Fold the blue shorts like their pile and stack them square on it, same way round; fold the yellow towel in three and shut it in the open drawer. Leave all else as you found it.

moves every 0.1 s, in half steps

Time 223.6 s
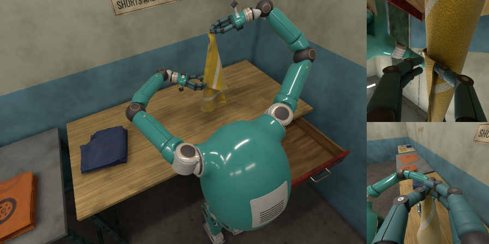C547 R525608490405531491491500600000t500498645i512500645m488509648e632640474 L514675482597521484516501599020t500519645i512482647m488482646e430666422

hold
hold
hold
hold
Lt500499500i500501500
Lt500495500i500505500m500505500
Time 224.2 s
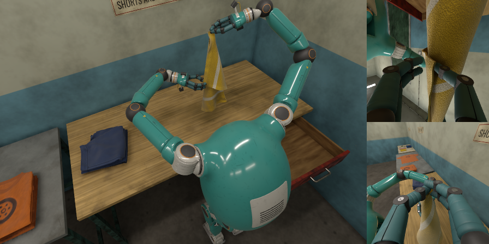C547 R525608490405531491491500600000t500498645i512500645m488509648e632640474 L514675482597521484516501599019t500519645i512482647m488482646e430666422

hold
Lt500495500i500505500
Lt500495500i500505500m500505500
Lt500495500i500505500m500505500
Lt500495500i500505500m500505500
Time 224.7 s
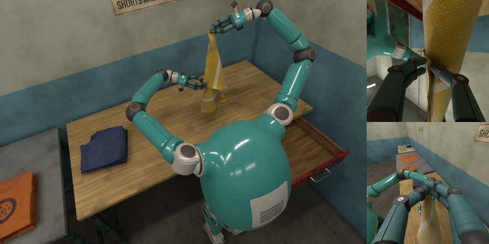C547 R525608490405531491491500600000t500498645i512500645m488509648e632640474 L514675482597521484516501599004t500511645i512490647m488490647e430666422

Lt500495500i500505500m500505500
Lt500495500i500505500m500505500
Lt500495500i500506500m500505500
Lt500494500i500506500m500506500
Lt500498499i500507499m500507499
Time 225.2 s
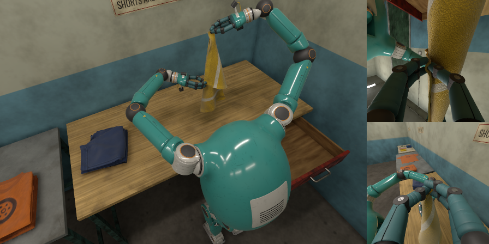C547 R525608490405531491491500600000t500498645i512500645m488509648e632640474 L514675482597521484516501599000t500508647i512493649m488493648e430666422

Lt500492496i500508497m500507497
Lt500482491i500515493m500514493
Lt500473485i500520489m500520489
Lt500472484i500522488m500521489
hold
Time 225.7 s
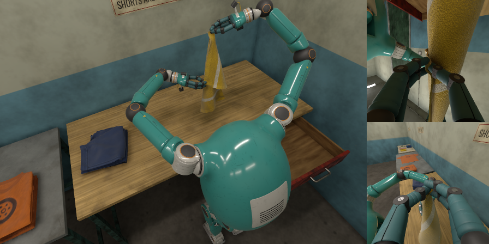C547 R525608490405531491491500600000t500498645i512500645m488509648e632640474 L514675482597521484516501599000t500507646i512495648m488495647e430666422

Li500521489
hold
hold
hold
hold
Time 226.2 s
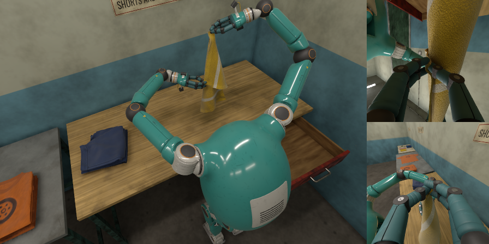C547 R525608490405531491491500600000t500498645i512500645m488509648e632640474 L514675482597521484516501599000t500507646i512495648m488495647e430666422

hold
hold
hold
hold
hold
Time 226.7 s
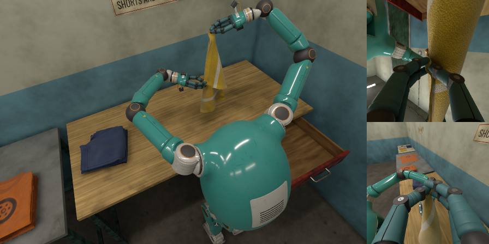C547 R525608490405531491491500600000t500498645i512500645m488509648e632640474 L514675482597521484516501599000t500507646i512495648m488495647e430666422

hold
hold
hold
hold
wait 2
R501500510500502500500 L489490499506496500500
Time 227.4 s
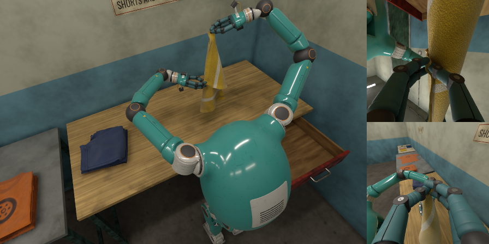C547 R525608490405531491491500600000t500498645i512500645m488509648e632640474 L513675482597521484516500599000t500507646i512495648m488495647e430666422

R500500518502504499500 L476478500511492504500
R500500524504506499500 L467472499514488504500
R500498524504508499500 L467470499515486505500
R501500528503508497500 L467468499515486505500
R501500528503508497500 L465466499515486505500
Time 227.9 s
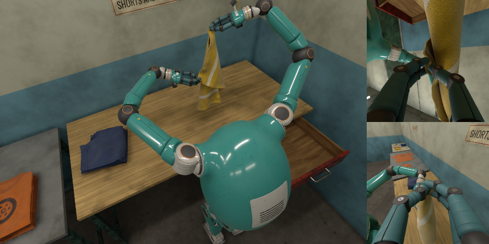C547 R526608497406533498497497600000t500498645i512500645m488509648e630639475 L505668483597526499505487599000t500506646i512495648m488495647e424661414

R501500531502508499500 L460466500518484506500
R501500531503508497500 L459464499518484506500
R498504531504508499500 L459462499518482506500
R495508531504508499500 L457460500521482506500e482472452
R494512532503506497500 L456458498522482507500e482476449
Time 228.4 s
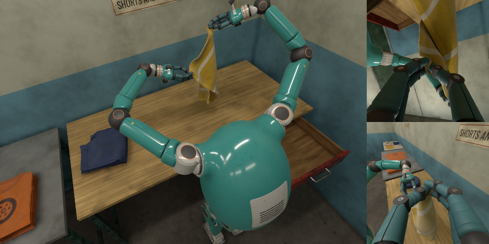C547 R525609506406534506504494600000t500498645i512500645m488509648e628639476 L494657483594529520490469594000t500506646i512495648m488495647e418655402

R492516531502506496500 L455458500521480506500e483482453
R489520533500506497500 L452458500521480506500
R488518535502506499500 L452456500522480507500
R489518533503506497500 L452456500522480507500
R489520533503506497500 L452458502522480510500
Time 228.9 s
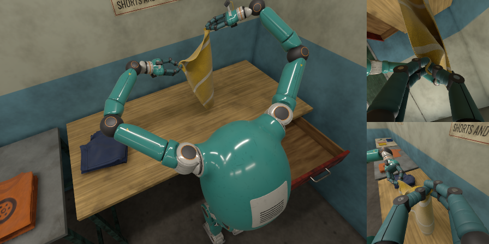C547 R522613514408537511508493599000t500498645i512500645m488509648e625640478 L482647484587529541477451584000t500506646i512496648m488495647e414651389

R489520533503506497500 L455466512519482515500
R488518535502506496500 L463476524516484521500
R489520536502506496500e486496505 L466484535513484524500
R489520536502506499500 L469488538511484528500
R489518533502506499500 L469488538511484528500
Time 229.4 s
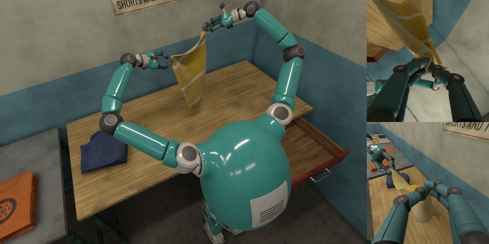C547 R519619525409539517514491599000t500498645i512500645m488509648e622640480 L470640492571539559477433571000t500506646i512496648m488495647e416645388

R489518533503506497500 L469486538511486528500
R489520533503506497500 L471488536510486526500
R488520532502506496500 L471488536511486525500e519470510
R489518533 L472488535511486525500e518474508
R489516530503504497500 L471488533511486525500
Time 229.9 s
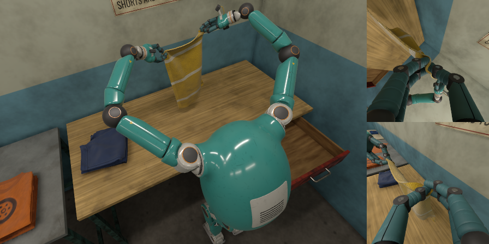C547 R516624533411541521518489598000t500498645i512500645m488509648e617641483 L463637501554546570485423562000t500506646i512496648m488495647e421639391

R489518530503506497500 L471492533508486525500
R489516530503506497500 L474490531510486523500
R491516529502506499500 L475490529510486523500
R491516526502504499500 L475490529508488522500
R493514525503504497500 L477492528508488522500t500475485
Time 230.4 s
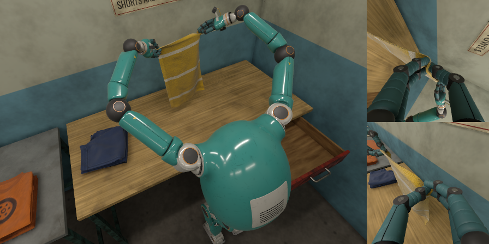C547 R513629542413542526522486597000t500498645i512500645m488509648e613642485 L454635511532550581497415553000t500506646i512496648m488495647e425635395

R493514525503504497500 L478494527509490519500
R493512525502504499500 L477492525507490518500
R493512522500504497500 L478492524507490518500
R494512521500504497500e487496501 L482492521507490518500
R497510518502504499500 L482494519506492513500
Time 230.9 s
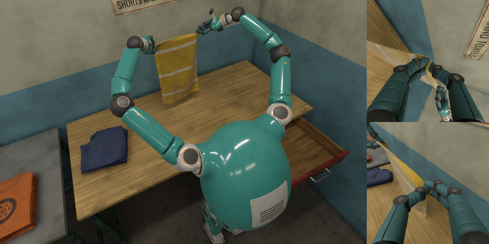C547 R510632548415544529525485596000t500498645i512500645m488509648e608643486 L449633518517548586507412547000t500506646i512496648m488495647e429632398

R499504511 L488496511504496507500
hold
hold
L497500497500498500500
hold
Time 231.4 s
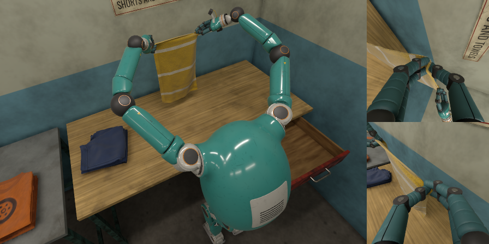C547 R510633549415543530526484595000t500498645i512500645m488509648e607642486 L448633519515547587508412547000t500506646i512496648m488495647e430631399

hold
hold
hold
hold
hold
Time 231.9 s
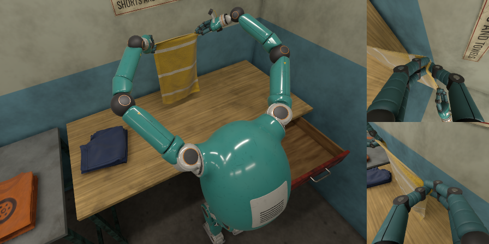C547 R510633549415543530526484595000t500498645i512500645m488509648e607642486 L448633519514547587508412547000t500506646i512496648m488495647e430631399

hold
hold
hold
hold
hold
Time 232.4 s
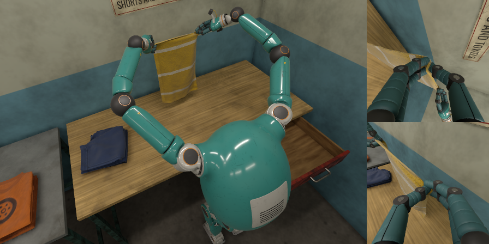C547 R510633549415543530526484595000t500498645i512500645m488509648e607642486 L448633519514547587508412547000t500506646i512496648m488495647e430631399

hold
hold
hold
hold
hold
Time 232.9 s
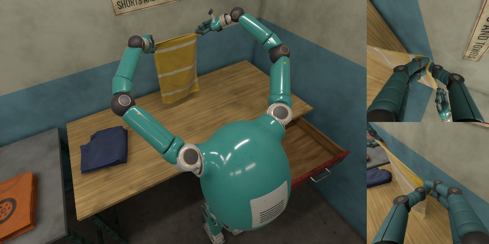C547 R510633549415543530526484595000t500498645i512500645m488509648e607642486 L448633519514547587508412547000t500506646i512496648m488495647e430631399

hold
hold
hold
hold
hold
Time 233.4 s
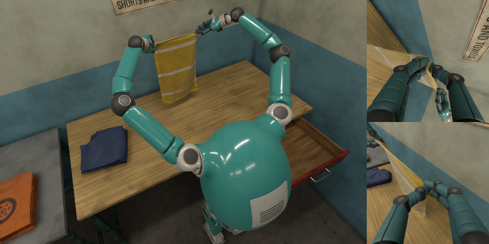C547 R510633549415543530526484595000t500498645i512500645m488509648e607642486 L448633519514547587508412547000t500506646i512496648m488495647e430631399

hold
hold
hold
hold
hold
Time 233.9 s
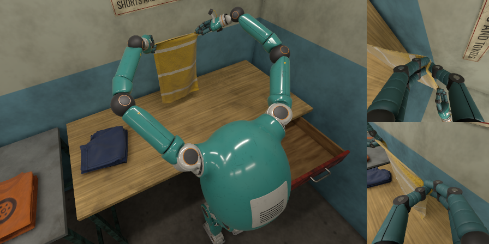C547 R510633549415543530526484595000t500498645i512500645m488509648e607642486 L448633519514547587508412547000t500506646i512496648m488495647e430631399

hold
hold
hold
hold
hold
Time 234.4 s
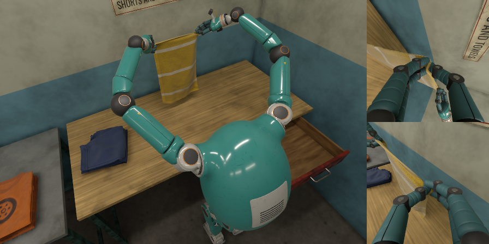C547 R510633549415543530526484595000t500498645i512500645m488509648e607642486 L448633519514547587508412547000t500506646i512496648m488495647e430631399

hold
hold
hold
hold
hold
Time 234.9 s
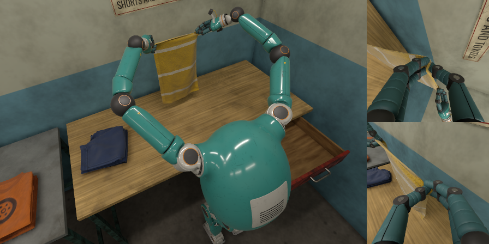C547 R510633549415543530526484595000t500498645i512500645m488509648e607642486 L448633519514547587508412547000t500506646i512496648m488495647e430631399

hold
hold
hold
hold
hold
hold
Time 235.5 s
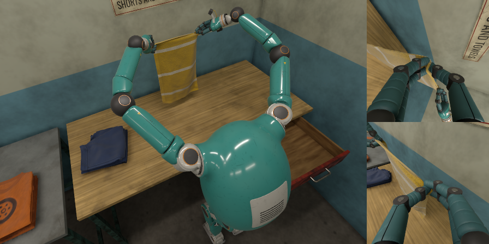C547 R510633549415543530526484595000t500498645i512500645m488509648e607642486 L448633519514547587508412547000t500506646i512496648m488495647e430631399

R504514499499498498500 L497514497497500497500
R505528496497496497500 L499528496493500495500
R503536495496496495500 L502536496491500492500
R505536493496496495500 L503536495491500492500
R508536485496494495500 L507536486491500492500
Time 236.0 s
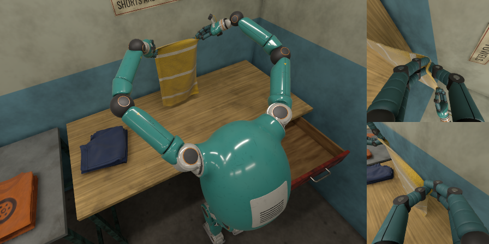C547 R510641547416547526522486597000t500498645i512500645m488509648e609645487 L449641518517552584504415552000t500506646i512496648m488495647e428633399

R512532477496494495500 L510532475489500494500
R515530471496494495500 L515530468489500494500e490496474
R518530466495494497500 L515530466492502494500
R518530463495494497500 L515532463492502494500
R518532463495494497500 L515536463489500494500
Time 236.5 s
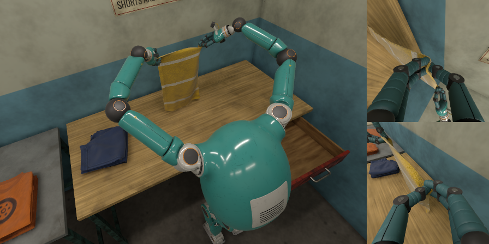C547 R514649539416551520517489598000t500498645i512500645m488509648e617648486 L453649510520558579500419559000t500506646i512496648m488495647e425633393

R520534462493492495500e535506488 L517534461488500492500
R521536460493492495500e534502487 L518534460488500492500
R521538460495490494500 L520538462486498493500
R520542462498488494500 L518542463483496493500
R520542462499488493500 L518540463481494493500
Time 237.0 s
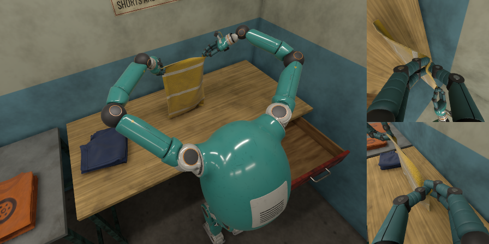C547 R519660528417555511508493599000t500498645i512500645m488509648e626650483 L458660499522566572493428569000t500506646i512496648m488495647e423634387

R520544462499488493500 L518544463481494493500
R521544460499486493500 L520544462481494493500
R521544460499486493500 L518544460481494493500e501494489
R520544462496488493500 L517542461481494493500
R520544462496488493500 L518542463481494493500
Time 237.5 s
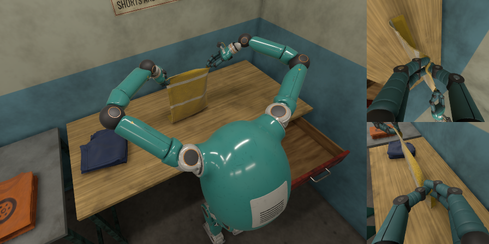C547 R524672518420560501497494600000t500498645i512500645m488509648e633654481 L463672489523576560485442580000t500506646i512496648m488495647e422633384

R520544462499486493500 L518542463479494491500
R520544462499486493500 L518544463481494493500
R520544462499488493500 L518544463481494493500
R520542462499488493500 L518542463481494493500
R520540462499488493500 L517540464481494493500
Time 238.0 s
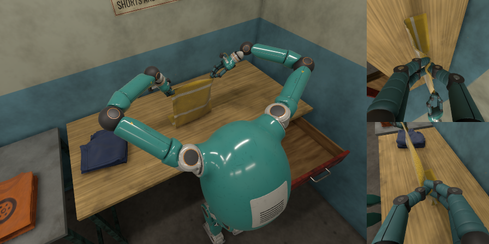C547 R528683509424564493486495599000t500498645i512500645m488509648e638656478 L468683479525584549477456587000t500506646i512496648m488495647e421634383

R518542463498488494500 L515540466482494494500
R518540466498488494500 L515540466482494494500
R518538466499488493500e512498489 L515538468482494494500
R516536467499490493500 L513536470483494493500
R516534470498490494500 L513536470485496495500
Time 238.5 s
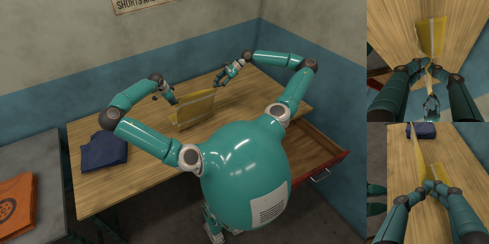C547 R533694498429568484475497597000t500498645i512500645m488509648e642657476 L472694469527590535469473591000t500506646i512496648m488495647e421634383

R515536471498490494500 L513534473485496495500e501498502
R515532471500490494500 L513532475485496495500
R515530474500492494500 L513530475488496495500
R513528475499492496500 L510528475488496495500
R512526477499492496500 L510526478489496496500
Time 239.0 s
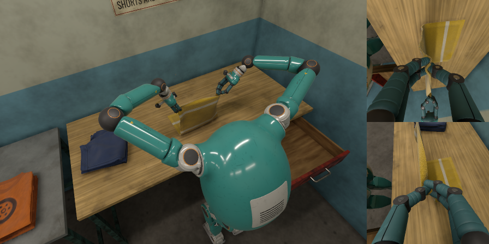C547 R537702491433571478468499595000t500498645i512500645m488509648e644659474 L476702462530592525465486593000t500506646i512496648m488495647e421635384

R511524480499494496500 L510524481489496496500
R509514489 L505514488
R505506496
hold
L498500501
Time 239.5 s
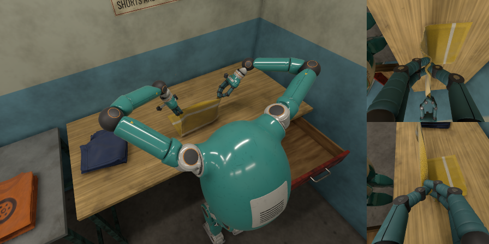C547 R538705489435572477466500594000t500498645i512500645m488509648e645659474 L477705460531593522463490592000t500506646i512496648m488495647e420636384

hold
hold
hold
hold
hold
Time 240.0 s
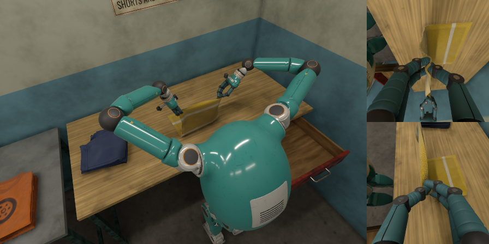C547 R538705489435572477466500594000t500498645i512500645m488509648e645659474 L477705460531593522463490593000t500506646i512496648m488495647e420636384

hold
hold
hold
hold
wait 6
R506510492502498499500 L503510492498500501500
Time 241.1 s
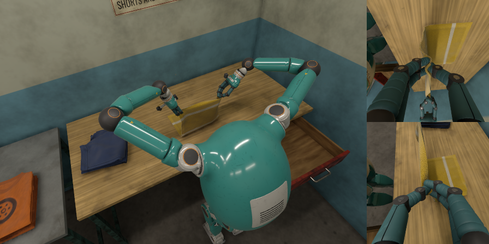C547 R538705489435572477466500594000t500498645i512500645m488509648e645659474 L477705460531593522463490593000t500506646i512496648m488495647e420636384

R511522482500496497500 L508522482496498501500
R515530474500496497500 L513530475494498502500
R516534470500496497500 L515534471494496502500
R518536466502494496500 L515538468494496502500
R519540464502494496500 L515540466493496504500
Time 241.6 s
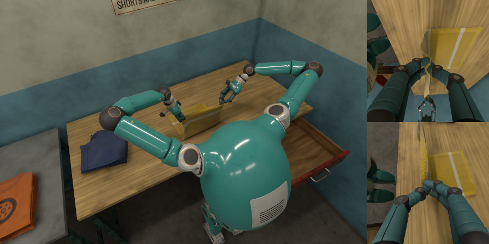C547 R541712483437573475463500593000t500498645i512500645m488509648e647660472 L480712454529594519461493592000t500506646i512496648m488495647e420636385

R519540464502494496500 L517540464493496504500
R519540464502494496500 L518540466493498504500e509494513
R518538466502494496500 L516540467493498504500
R516536467 L515536468493496504500
R513532473500496497500 L512530474494496502500
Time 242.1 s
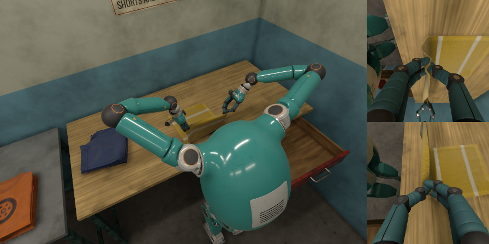C547 R545724473440576473458500591000t500498645i512500645m488509648e650662469 L485724444525596513458498591000t500506646i512496648m488495647e422635388

R513528478500496497500 L509528479494498502500
R505520496500496497500 L500522497
R496514514 L493516514
R490514525 L487514525
R488514529e480504520 L485512529
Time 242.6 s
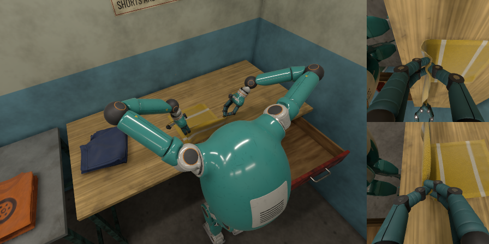C547 R546729472442577472456500590000t500498645i512500645m488509648e649664471 L485729443524597511457500590000t500506646i512496648m488495647e423636393

R488514532 L484514533
R488514535 L482516534
R488522535 L482522534
R486526536 L482526534
R488528535 L482528534
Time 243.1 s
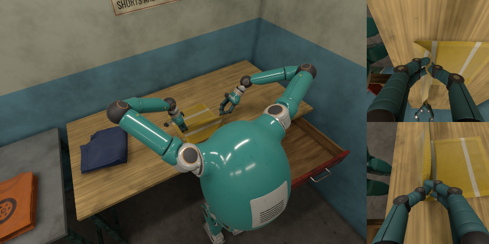C547 R541734481442576472456500590000t500498645i512500645m488509648e643666477 L480734453524597511457501590000t500506646i512496648m488495647e423640398

R486530533 L482530534
R486532533 L482532531e505514524
R488536532 L482536531e505520527
R491538529 L484538530e502522527
R491540526 L485540526
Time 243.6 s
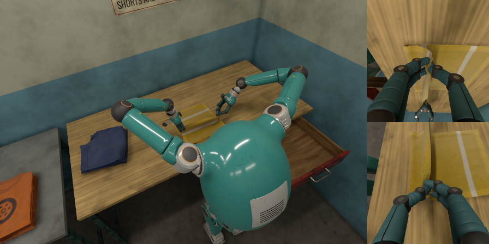C547 R537743490442576472456500590000t500498645i512500645m488509648e637672483 L477743461524597511457501590000t500506646i512496648m488495647e424646405

R493538525 L486540523
R493538525 L487540522
R494538521 L489538520
R496538517 L490538516
R498536513 L491536514
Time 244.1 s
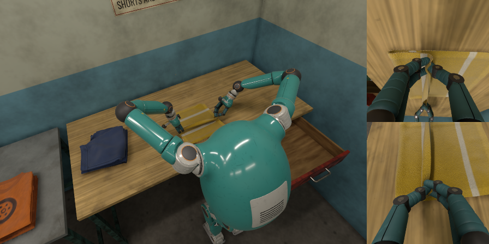C547 R535753495442576471456500590000t500498645i512500645m488509648e632679486 L474753466524596511457501590000t500506646i512496648m488495647e425653411

R498534513502500499500e484512509 L491534511
R498530513 L492530509
R499526511 L492526509
L494518505
R504508502
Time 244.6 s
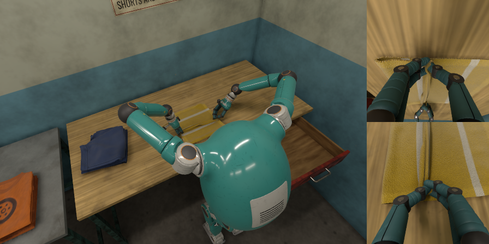C547 R533759497442576472456500590000t500498645i512500645m488509648e629682488 L473760469524596511457501590000t500506646i512496648m488495647e425658414

hold
hold
R506490500 L499486498
R507474496 L500470497
R509462495 L502460496
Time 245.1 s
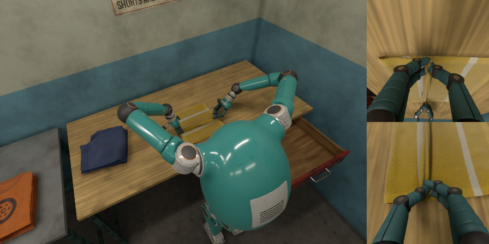C547 R534757497442576472457500590000t500498645i512500645m488509648e630681488 L473757468524596511457501590000t500506646i512496648m488495647e425656413

R508454493 L500454494
R506450492 L501450492
R509448489 L502448487
R514448480 L509448479
R518448471 L512450471
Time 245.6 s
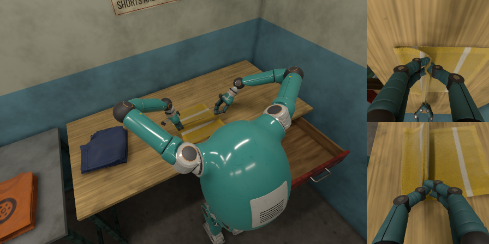C547 R535745494442577472456500590000t500498645i512500645m488509648e635674484 L474745466524596511457500590000t500506646i512496648m488495647e424648406

R519448467 L515450466
R519450464 L517450464e502464469
R521454460e527466474 L517454461
R523460456 L519460457
R523466453500500500500 L522468452
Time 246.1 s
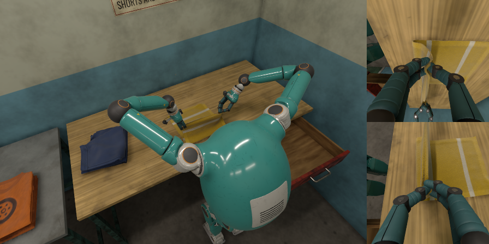C547 R540733484442577472456500590000t500498645i512500645m488509648e642665478 L479733456524597511457500590000t500506646i512496648m488495647e424639398

R528478449 L523480448
R526480451 L523482451
R525486452 L522488452
R523496456 L520498456
R520506459 L518508460
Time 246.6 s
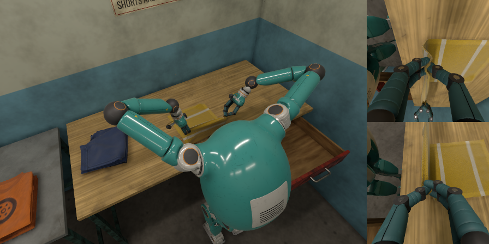C547 R546728471442577473457500590000t500498645i512500645m488509648e650662469 L485728443523597511457500590000t500506646i512496648m488495647e423635391

R520512462 L517512464
R518510469 L515510468
R511506482 L509506479
R505502493 L502502493
hold
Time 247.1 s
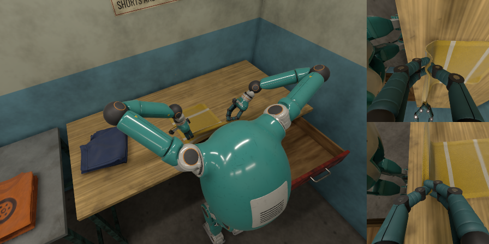C547 R550730463442577472457500590000t500498645i512500645m488509648e653661466 L489730435523597511457500590000t500506646i512496648m488495647e423635391

hold
hold
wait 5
R500500503 L498500501
R496502514 L494502511
R491504523 L488506523
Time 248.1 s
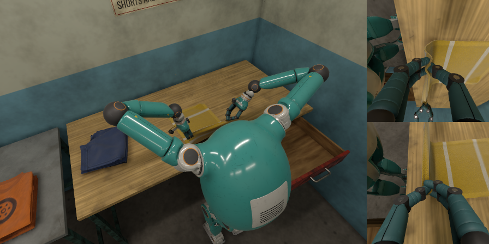C547 R549730465442577472457500590000t500498645i512500645m488509648e652662467 L488730437524597511457500590000t500506646i512496648m488495647e423635391

R487506530 L485508532
R483506536498500501500 L482508534e502504511
R483506539 L480508538
R483506539 L480508541
R480512541e474504525 L480514541
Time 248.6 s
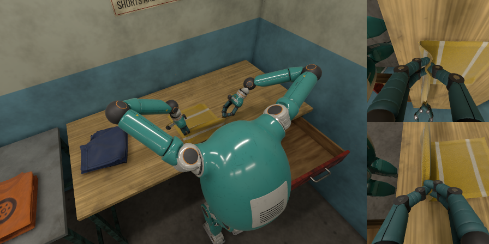C547 R544732475442576472457501590000t500498645i512500645m488509648e648665473 L483733446524597511457500590000t500506646i512496648m488495647e423638395

R480518544 L479520542
R481522545 L479522542
R483526544 L479526542
R481528543 L479530542
R482532540 L479534540
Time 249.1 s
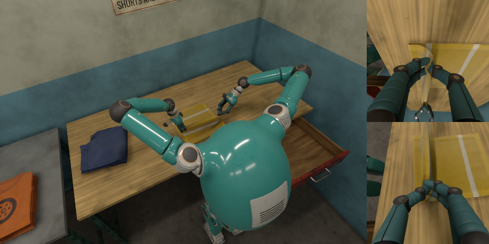C547 R539739486442576471457501590000t500498645i512500645m488509648e640669480 L478740457524597510457501590000t500506646i512496648m488495647e423643402

R483536539 L480534538
R485538537 L482536537
R488538535 L484538533
R489540530502500499500 L485540529
R490540528 L485540526
